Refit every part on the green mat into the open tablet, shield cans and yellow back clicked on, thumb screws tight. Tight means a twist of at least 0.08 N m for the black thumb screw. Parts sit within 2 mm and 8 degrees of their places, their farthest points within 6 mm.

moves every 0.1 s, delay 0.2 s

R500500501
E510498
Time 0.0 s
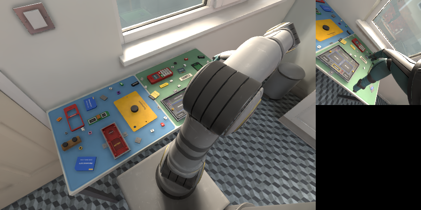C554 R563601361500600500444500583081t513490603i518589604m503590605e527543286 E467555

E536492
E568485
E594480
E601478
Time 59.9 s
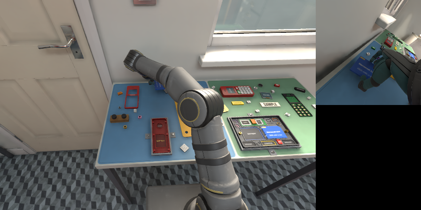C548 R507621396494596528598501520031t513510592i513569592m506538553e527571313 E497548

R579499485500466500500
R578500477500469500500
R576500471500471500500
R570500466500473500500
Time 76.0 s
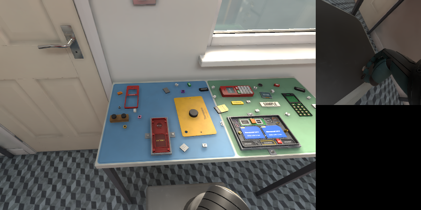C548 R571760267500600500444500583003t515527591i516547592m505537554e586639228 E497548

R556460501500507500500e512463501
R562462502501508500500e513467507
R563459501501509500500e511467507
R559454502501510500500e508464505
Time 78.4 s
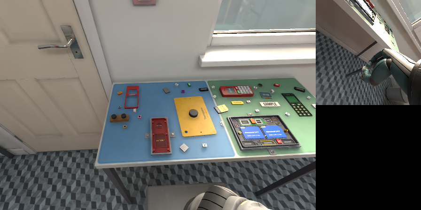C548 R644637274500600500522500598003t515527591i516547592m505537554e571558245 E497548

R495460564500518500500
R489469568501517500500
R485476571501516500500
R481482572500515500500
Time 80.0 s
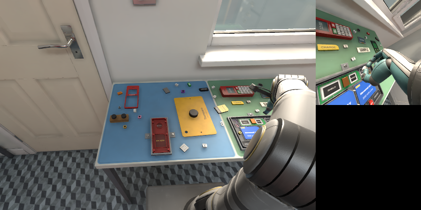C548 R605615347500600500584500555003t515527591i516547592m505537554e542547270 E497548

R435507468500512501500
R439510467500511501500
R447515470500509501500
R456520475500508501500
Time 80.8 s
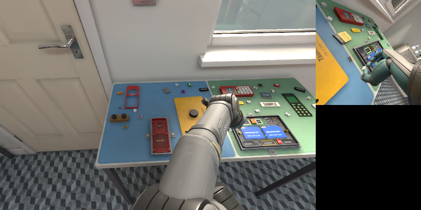C548 R568624331501600501594498533003t515527591i516547592m505537554e506557254 E497548

R499508500
R500504500500500500500
hold
hold
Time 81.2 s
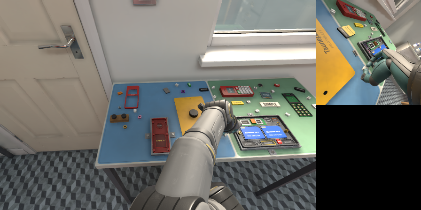C548 R566628329500600500595500532003t515527591i516547592m505537554e505557254 E497548

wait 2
R500501501
R500502501
R501503501
R501504501
hold
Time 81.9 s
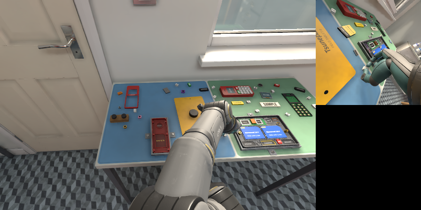C548 R566629329500600500595500532003t515527591i516547592m505537554e505557254 E497548

R501503501
hold
R500502500
R500501500
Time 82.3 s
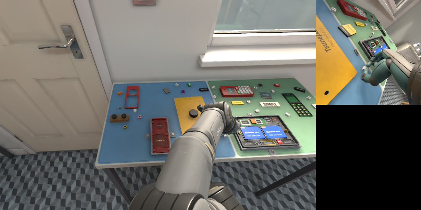C548 R566630329500600500595500532003t515527591i516547592m505537554e505557255 E497548

hold
hold
Rt500503499i501497499
Rt500501500i500499500
Rt500499500i500501500
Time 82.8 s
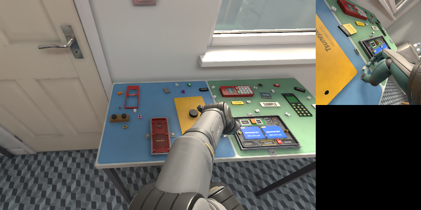C548 R566630329500600500595500532003t515527591i516547592m505537554e505557255 E497548

Rt500498500
Rt500497500i500503500
Ri499506500m500499503
Rt499500500m500500505
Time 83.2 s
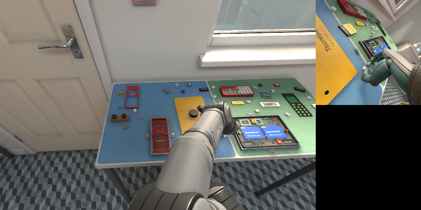C548 R566630329500600500595500532004t515526591i516548592m505537554e505557255 E497548

Rt500501500m500500505
Rm500500505
R501499501
R501497501
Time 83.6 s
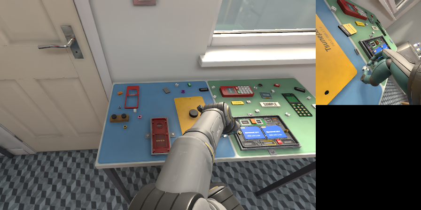C548 R566630329500600500595500532008t514525591i515553592m505537558e505557255 E497548

R501495501m500500501
R500492502
R499487508500501500500m500500501
R499482517
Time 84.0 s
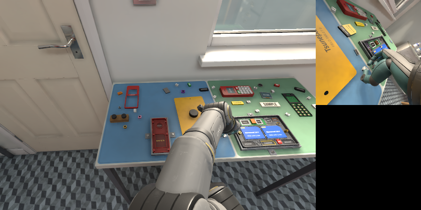C548 R566630329500600500595500532007t515525591i515554592m505536562e505557254 E497548

R497482532500503500500
R496484546500503500500e513490537
R494489558500505500500e518489549
R494493565500505501500e520492556
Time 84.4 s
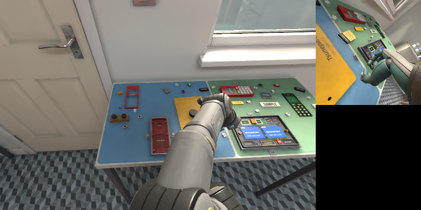C548 R566625334501600500595500530007t515525591i515554592m505536562e506556257 E497548

R493496568501505501500e516500560
R493497570501505501500
R493499570501505500500
R493501570501505500500
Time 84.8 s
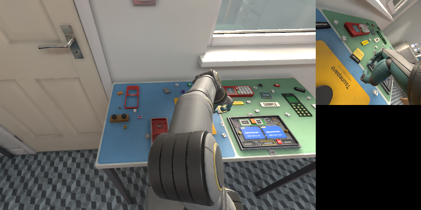C548 R564622351501600499597500525007t515525591i515554592m505536562e512554275 E497548

R493503568501505501500
R493505565500504501500
R494507556500504501500
R496509545
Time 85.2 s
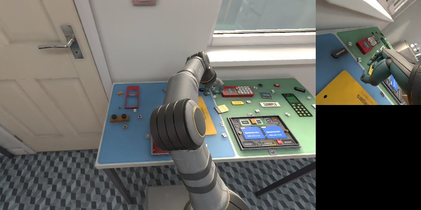C548 R561621377501600500598499518007t515525591i515554592m505536562e511562296 E497548

R497511529501502500500
R499511516
R499508507
hold
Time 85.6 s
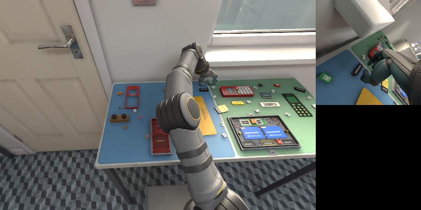C548 R559623393500600500599500515007t515525591i515554592m505536562e514574311 E497548

hold
hold
R501500500
hold
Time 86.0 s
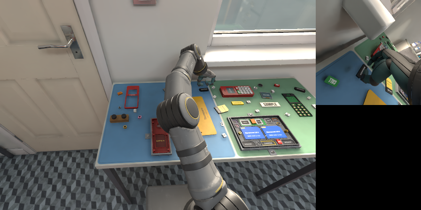C548 R559625395500600500599500514007t515525591i515554592m505536562e514576312 E497548

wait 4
R501501500t499494500i499505499
R501503500499501500500t498489500i498511499
R500505500499502500500t498485501i498515500
R500506500t499487502i499513502
R500507500500502501500
R501507500500502501500
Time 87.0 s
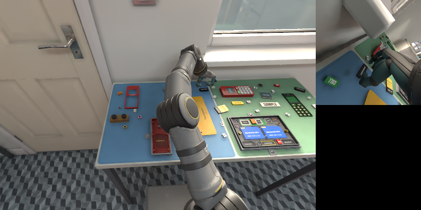C548 R559626395500600500599500513022t513515591i513564592m505536562e514577313 E497548

R501507500
R500507500
R500507500
R500506500
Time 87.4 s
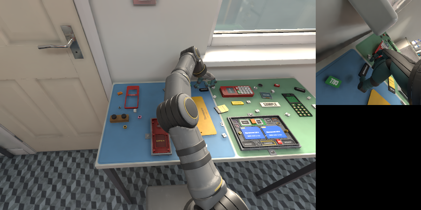C548 R559629395499600500599501511034t513507593i513571593m505536562e514578314 E497548

R501504500
R501502500
hold
hold
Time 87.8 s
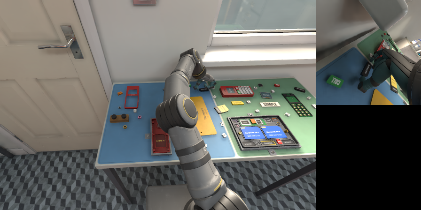C548 R559631395499600500599501511034t513507593i513571593m505536562e514578314 E497548

R500500500
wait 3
Rt500506498i500495498
hold
hold
Rt500505499i500496499
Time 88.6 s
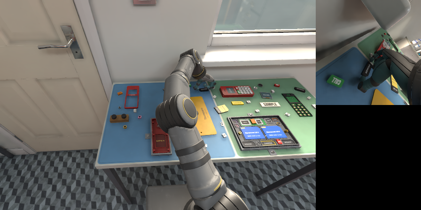C548 R559631395499600500599501511032t513509592i513570593m505536562e514578314 E497548

Rt501505500i501495500
Rt501502500i501495500
Rt500500499i500498500
Rt500503499i500497499m500500498
Rm500500497
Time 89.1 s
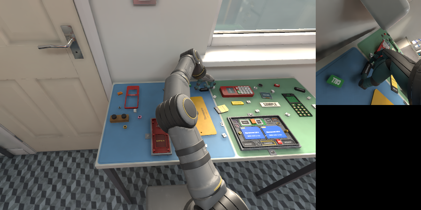C548 R559631395499600500599501511024t513514591i513565591m505536562e514578314 E497548

Rt500504499i501496499
Rm500500497
hold
Rt500505499m500500497
hold
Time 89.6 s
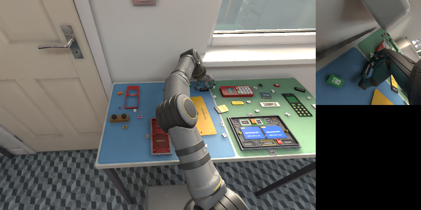C548 R559631395499600500599501511024t513514591i514565591m505537559e514578314 E497548

hold
R501496500i500495499m500500498
R501491499500499500500
R503481494500493499500
R505474488500486499500m500501498
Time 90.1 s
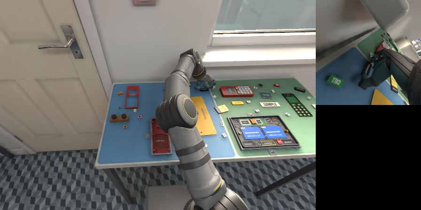C548 R559631395499600500599501511024t513514591i513565591m505537555e514578314 E497548

R508472478500475499500
R511476470500465499500
R513483463500457499500
R514489459500454499500
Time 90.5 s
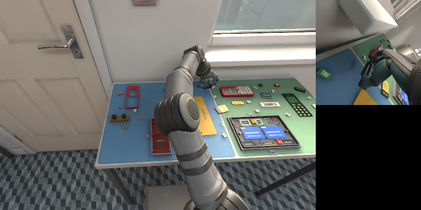C548 R561622391501600500596499529025t513514591i513565591m505538553e513571308 E497548

R514494458501452499500
R514497458501452499500
R514501459500453499500
R513503461500454500500e609495434
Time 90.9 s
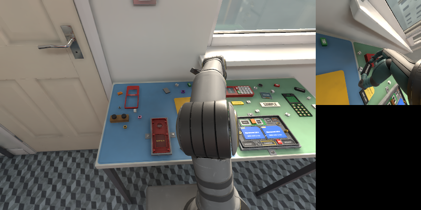C548 R565618378502600502567497574025t513514591i513565591m505538553e522553287 E497548

R513503461501454500500e607514437
R514500460502453500500e598533439
R514498459502452500500e592549444
R515499459502451501500e584563453
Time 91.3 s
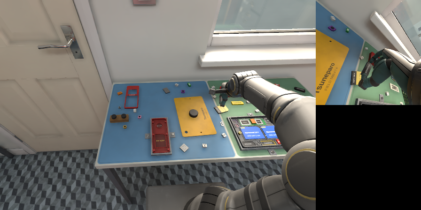C548 R569619364502600503520497598025t513514591i513565591m505538553e554548265 E497548

R515500459501451501500
R515500459501451502500
R515500459500451502500
R516500459500451502500
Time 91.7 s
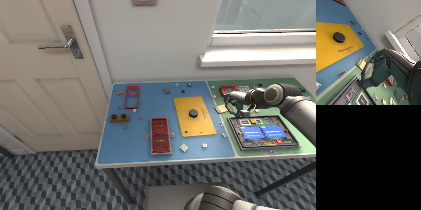C548 R574618350499600506464494593025t513514591i513565591m505538553e583567247 E497548

R515500459500451502500
R515500459500451502500
R515502460499452502500
R514504461499453502500
